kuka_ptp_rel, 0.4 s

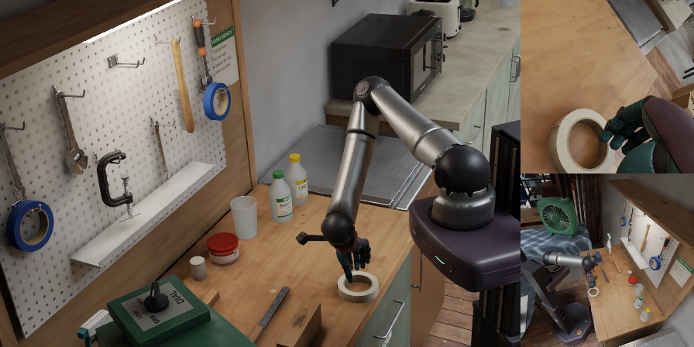R joints 81 79 44 124 68 -84 -16, 223 -252 95, -12 7 -99, -49 -87 0, 38, tips 15 20 125, 21 73 125, 4 73 125, -12 74 122, -27 76 109. Torso joints 941. Camera 785 1158 1213, -21 -86 -47, -96 28 -9

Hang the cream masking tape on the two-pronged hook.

PTP_REL {A1 -1.67, A2 4.03, A3 -3.31, A4 -3.02, A5 -3.10, A6 1.21, A7 1.70}
